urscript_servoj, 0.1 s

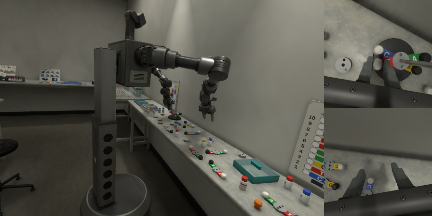R joints 85 55 -116 108 -36 -29 -59, 559 -348 135, 50 9 -86, 17 -99 0, 58. L joints 85 13 -124 93 -52 -32 -8, 571 134 75, 43 2 -90, 7 -100 1, 24. Torso joints 841. Base. Camera -413 -1085 467, 57 79 -24, 82 -56 9
servoj([1.4887, 0.9637, -2.0172, 1.8860, -0.6333, -0.5145, -1.0214]) # right
rq_move(121) # right
servoj([1.4778, 0.2266, -2.1600, 1.6239, -0.9013, -0.5593, -0.1349]) # left
rq_move(200) # left
set_torso([0.841])
set_base([0.000, 0.000, 0.0000])

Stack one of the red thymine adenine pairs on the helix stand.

servoj([1.4771, 0.2215, -2.1598, 1.6156, -0.9077, -0.5495, -0.1358]) # left
rq_move(165) # left
set_base([0.000, 0.000, -0.0001])
